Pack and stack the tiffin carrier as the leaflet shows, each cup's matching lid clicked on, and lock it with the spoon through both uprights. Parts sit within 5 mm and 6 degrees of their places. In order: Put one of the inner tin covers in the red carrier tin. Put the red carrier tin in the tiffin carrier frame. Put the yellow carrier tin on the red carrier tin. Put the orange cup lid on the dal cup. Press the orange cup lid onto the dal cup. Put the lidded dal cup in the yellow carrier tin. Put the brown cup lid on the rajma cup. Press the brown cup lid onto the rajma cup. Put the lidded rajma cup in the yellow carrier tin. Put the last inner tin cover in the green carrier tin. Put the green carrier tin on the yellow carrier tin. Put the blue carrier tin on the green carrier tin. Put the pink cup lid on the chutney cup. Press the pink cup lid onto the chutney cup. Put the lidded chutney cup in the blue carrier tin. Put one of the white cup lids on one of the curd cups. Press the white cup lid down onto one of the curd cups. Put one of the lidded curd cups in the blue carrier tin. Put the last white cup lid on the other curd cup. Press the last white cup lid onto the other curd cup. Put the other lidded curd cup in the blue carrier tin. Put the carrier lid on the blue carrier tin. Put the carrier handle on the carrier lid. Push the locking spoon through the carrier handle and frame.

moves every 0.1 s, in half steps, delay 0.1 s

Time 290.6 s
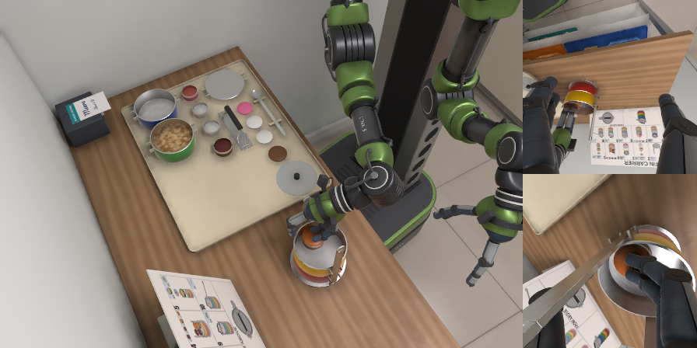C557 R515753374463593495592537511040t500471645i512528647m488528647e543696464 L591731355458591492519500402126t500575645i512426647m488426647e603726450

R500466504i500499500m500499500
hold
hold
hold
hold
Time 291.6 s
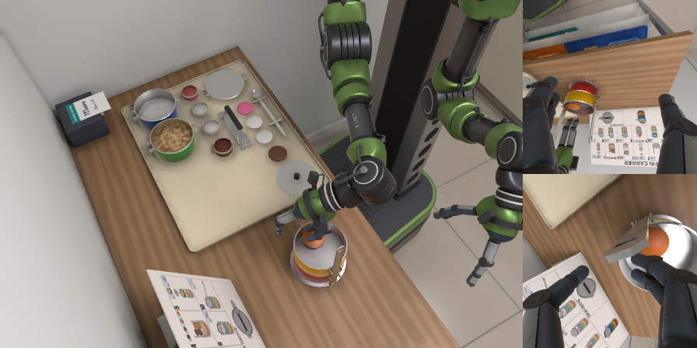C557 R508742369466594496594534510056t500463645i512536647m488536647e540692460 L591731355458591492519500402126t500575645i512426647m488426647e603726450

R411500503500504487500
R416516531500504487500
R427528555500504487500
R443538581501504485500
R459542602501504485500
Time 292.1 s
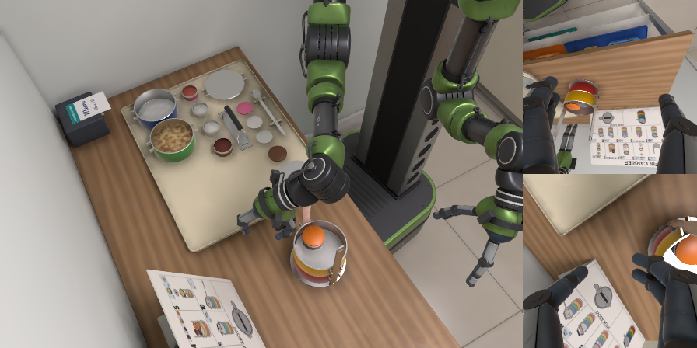C557 R489745375477597498597523507057t500462645i512537647m488536647e528695463 L591731355458591492519500402126t500575645i512426647m488426647e603726450

R479540620502502487500
R494536630502502487500
R510532633501502489500
R521528634501502489500
R528526634501502489500
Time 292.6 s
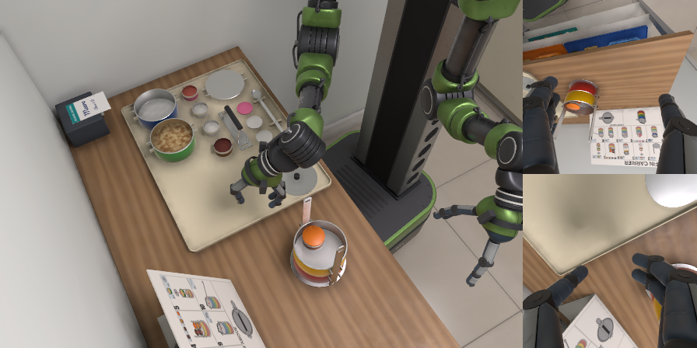C557 R488753399486599498599514505057t500462645i512537647m488536647e527711482 L591731355458591492519500402126t500575645i512426647m488426647e603726450

R532522634502502487500
R535522633502502487500
R538522632504502488500
R536526631503502490500
R533530627501502489500
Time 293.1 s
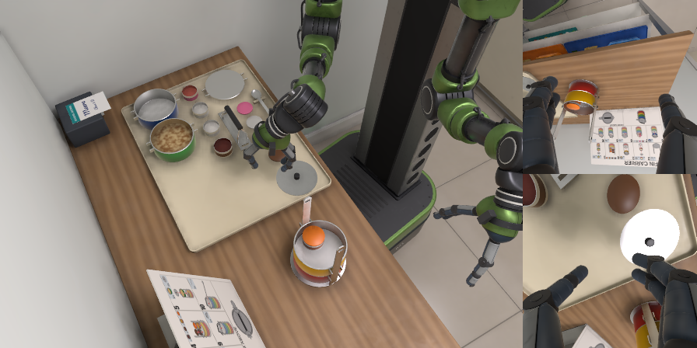C557 R496758428494600499600506504057t500462645i512537647m488536647e531723509 L591731355458591492519500402126t500575645i512426647m488426647e603726450

R523534613501502489500
R511534591501504489500
R505524556
R502512526502502496500
hold
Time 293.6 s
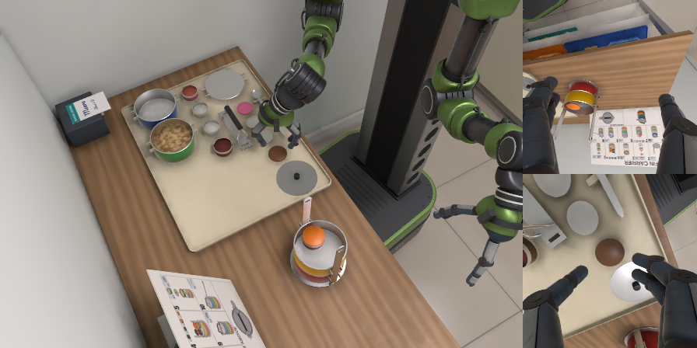C557 R500765448501600499600499502057t500462645i512537647m488536647e535726530 L591731355458591492519500402126t500575645i512426647m488426647e603726450

hold
hold
R499518502
R498538504
R498550504
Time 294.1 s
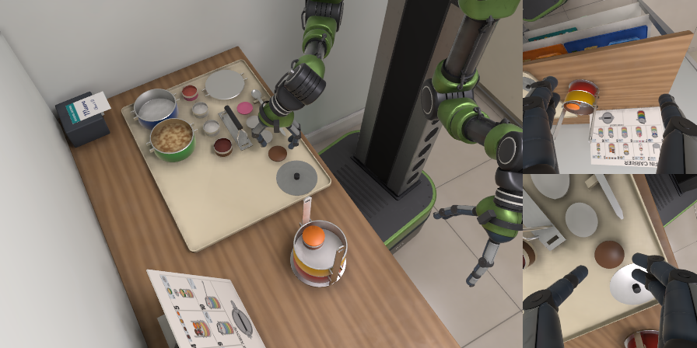C557 R500766448501600500600499502057t500462645i512537647m488536647e535726531 L591731355458591492519500402126t500575645i512426647m488426647e603726450

R501548503
R501544503
R501538503
R501526503
hold
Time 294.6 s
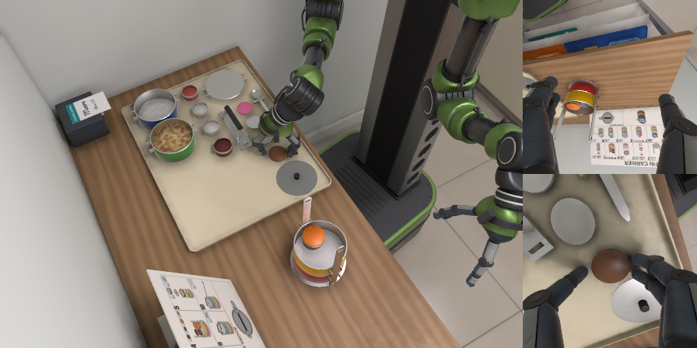C557 R500776448501600500600499502057t500462645i512537647m488536647e535726532 L591731355458591492519500402126t500575645i512426647m488426647e603726450

hold
Rm500501500
Rt500504501i500496500m500496500
Rt500505500i500495500m500495500
hold
Rt500505500i500495500m500495500
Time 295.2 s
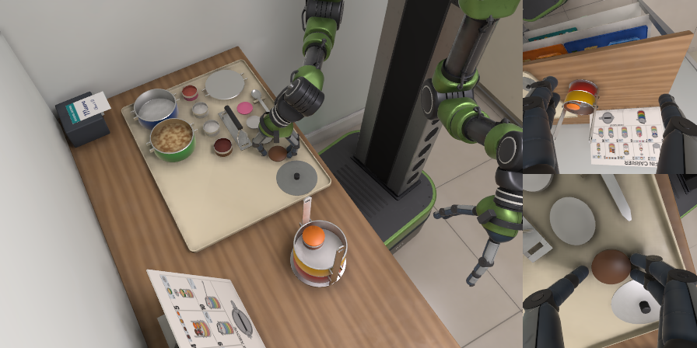C557 R500777448501600500600499502053t500464646i512534647m488534647e535726532 L591731355458591492519500402126t500575645i512426647m488426647e603726450

Rt500505500i500495500m500495500
Rt500505500i500495500
Rt500501500i500499500m500499500
Rt500504499i500498499m500497499
Rt500505499i500497499
R501504503m500496499
R503500504
R503494504
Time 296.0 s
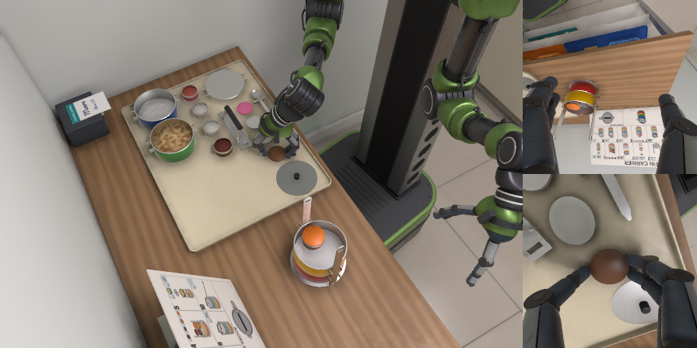C557 R500777448501600500600499502047t500466645i512530646m488530646e535726532 L591731355458591492519500402126t500575645i512426647m488426647e603726450

R501486503
R492474503500502500500
R481466502500506500500
R454464499500510500500
R425466497500514500500
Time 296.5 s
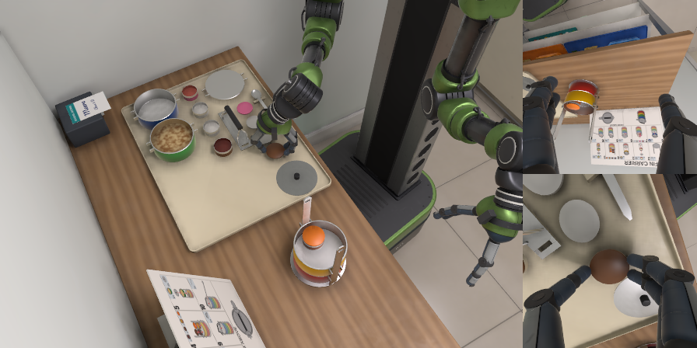C557 R497772448501600500600499499046t500467645i512530646m488530646e535726531 L591731355458591492519500402126t500575645i512426647m488426647e603726450

R396466492500514500500
R383466492500514500500
R378466496500512500500
R383470505499510502500
R397480517499508502500
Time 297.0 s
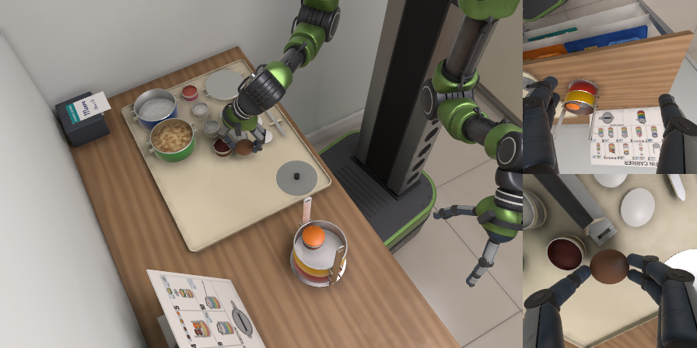C557 R475765446502600500599498490046t500467645i512530646m488530646e530725522 L591731355458591492519500402126t500575645i512426647m488426647e603726450

R417488525501506503500
R450496524
R477498513
hold
hold
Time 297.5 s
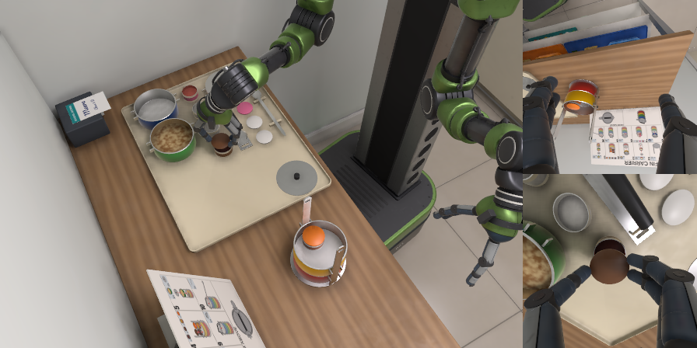C557 R461764450502600500599498487046t500467645i512530646m488530646e525724518 L591731355458591492519500402126t500575645i512426647m488426647e603726450

hold
hold
R502508505
R503518511
R504526513
R505526512
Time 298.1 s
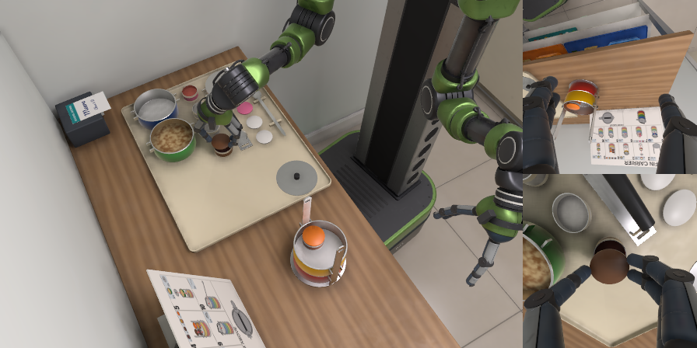C557 R461766451501600500599499487046t500467645i512530646m488530646e526725519 L591731355458591492519500402126t500575645i512426647m488426647e603726450

R503524508
R502522505
hold
R501506503
hold
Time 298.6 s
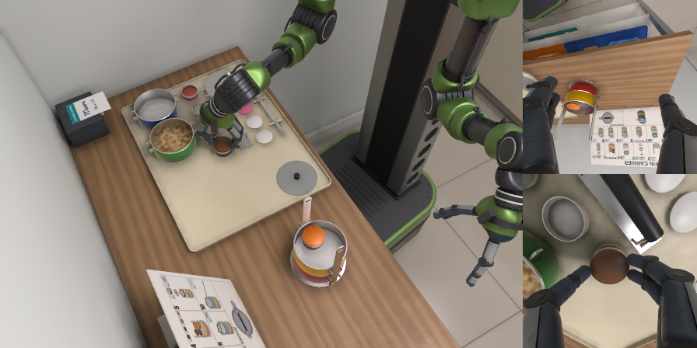C557 R462770452501600500599499487046t500467645i512530646m488530646e527725520 L591731355458591492519500402126t500575645i512426647m488426647e603726450

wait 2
Rt500502500i500499500m500498500
Rt500499500i500499500m500499500
Rt500498500i500502500m500502500
Rt500497500i500503500m500503500
Rt500497500i500504500m500504500
Rt500498500i500504500
Rm500503500
hold
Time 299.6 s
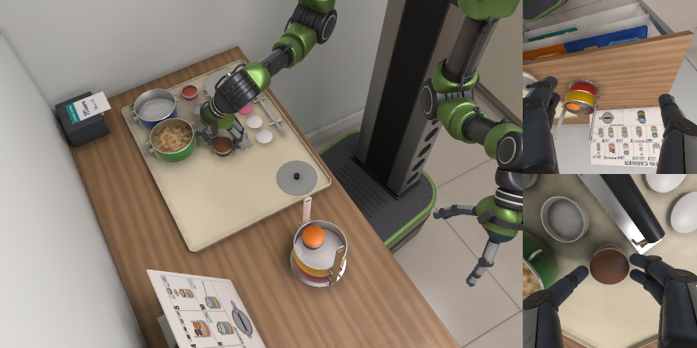C557 R462770452501600500599499487055t500463645i512535646m488535647e527725520 L591731355458591492519500402126t500575645i512426647m488426647e603726450

R504492502
R508478502498500499500i500501500
R520472501497500501500
R537480499
R546494499501500503500
R542506497
